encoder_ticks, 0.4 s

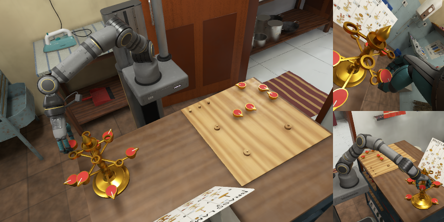R joints 32 38 -41 76 60 57 -69, 407 -430 226, 0 0 -100, 94 -33 0, 36, tips 12 15 104, 18 63 105, 3 63 105. Torso joints 592. Base. Camera 1012 -267 830, -66 24 -71, 44 89 -12
2414,2481,1581,2907,2730,2695,1264,36,12,15,104,18,63,105,3,63,105,592,0,0,2048

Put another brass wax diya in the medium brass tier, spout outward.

2415,2491,1595,2928,2745,2666,1242,21,13,28,102,17,54,104,3,58,104,592,0,0,2048
